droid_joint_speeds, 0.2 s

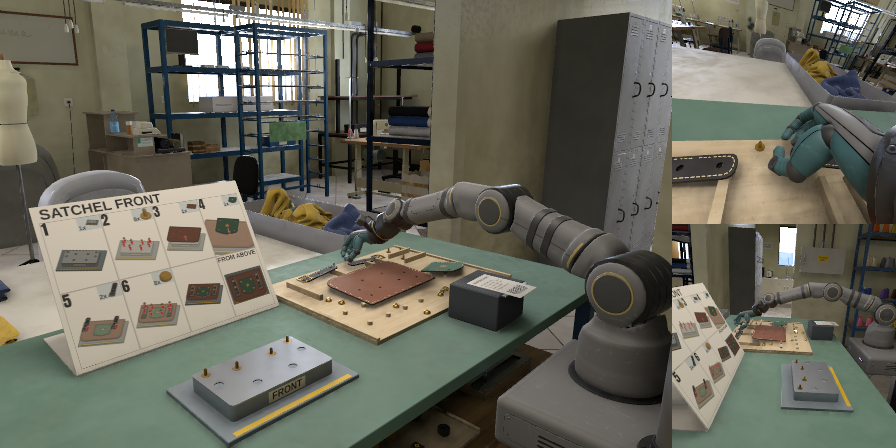R joints 12 65 0 44 32 24 6, 763 -69 28, 33 46 -83, 86 -51 7, 5, tips 15 27 91, 15 52 91, 5 37 63. Torso joints 497. Base. Camera -163 855 450, 70 -68 -24, -70 -72 -1

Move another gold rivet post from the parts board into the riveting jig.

[0.00, 0.00, 0.00, 0.00, 0.00, 0.00, 0.00, 0.94, 0.000, 0.000, 0.000, 0.000, 0.000, 0.000, 0.000, 0.000, 0.000, 0.000, 0.000, 0.000, 0.00]
